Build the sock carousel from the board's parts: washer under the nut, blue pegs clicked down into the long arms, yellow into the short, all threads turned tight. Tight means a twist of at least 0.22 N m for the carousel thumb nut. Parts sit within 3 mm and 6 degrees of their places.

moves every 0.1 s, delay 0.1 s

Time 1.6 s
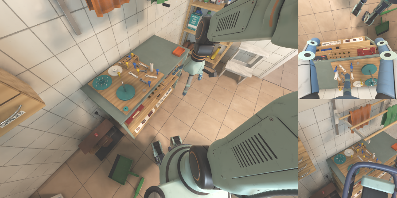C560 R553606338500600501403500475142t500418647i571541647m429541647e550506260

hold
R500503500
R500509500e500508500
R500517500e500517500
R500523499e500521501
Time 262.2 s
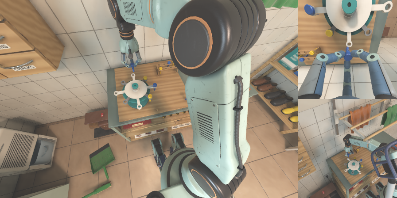C560 R477597362500600501404499529019t500485646i516510646m484509646e526524291

hold
hold
hold
R503504499500500502500t500510495i486491492m515492492
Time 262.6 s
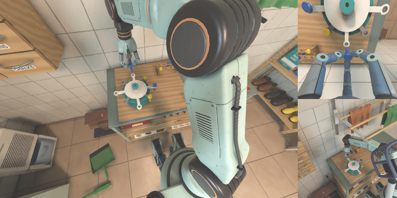C560 R476597362499600501404498528019t500485646i516510646m484509646e526524291

R505508499500500504500t500515493i481488488m521489488
R504508499i480488488
R502508499499500501500
R500509500t500515492m520489488
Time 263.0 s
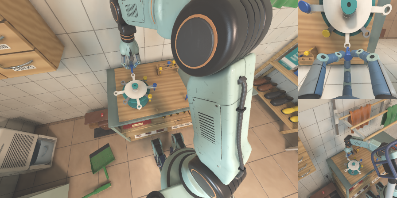C560 R478601362495600501404495528018t500485646i516509645m485509645e528523291

R500511500
R500513500
R500515500
R500516500
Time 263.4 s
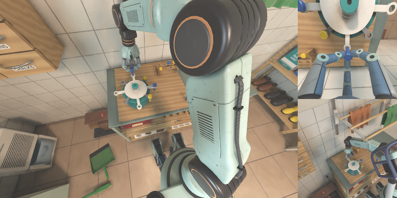C560 R478606362495600500404495528018t500485646i516509645m485509645e528524292

R500516500
R500515500
R500513500
R500511499
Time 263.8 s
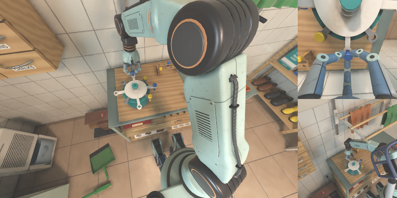C560 R478613362495600500404495528018t500485646i516509645m485509645e527526293

R500509500
R500509500
R500508500
R500509500
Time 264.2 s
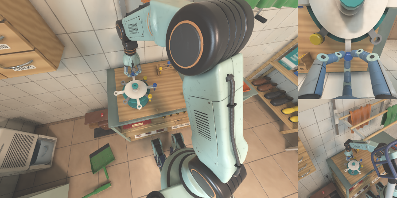C560 R478616362495600501404495528017t500486645i516509645m485509645e526526294

R500511500500500500500
R500512500
hold
R500506500
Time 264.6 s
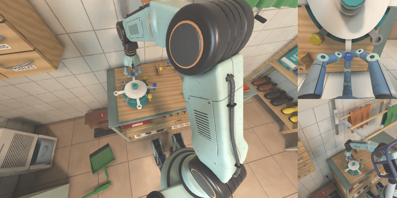C560 R478617363494600501404494528017t500486645i516509645m485509645e526526294

R500502500
R500500500
R500499500
R500499500
